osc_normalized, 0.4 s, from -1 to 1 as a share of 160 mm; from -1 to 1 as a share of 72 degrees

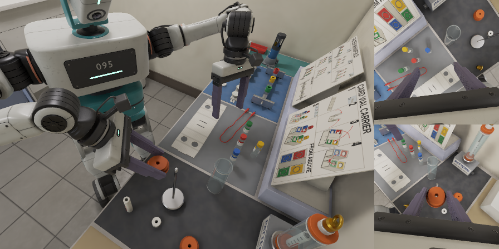R 473 16 1067, 26 59 -77, 91 -41 -1, 56. L 405 310 1076, 21 0 -98, 0 -100 0, 96. Base. Camera 712 -101 1514, -53 42 -74, 54 84 10

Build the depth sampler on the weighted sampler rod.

[0.065, 0.144, -0.018, 0.000, 0.000, 0.000, 0.21, 0.000, 0.000, 0.000, 0.000, 0.000, 0.000, -0.50, 0.000, 0.000, 0.000]
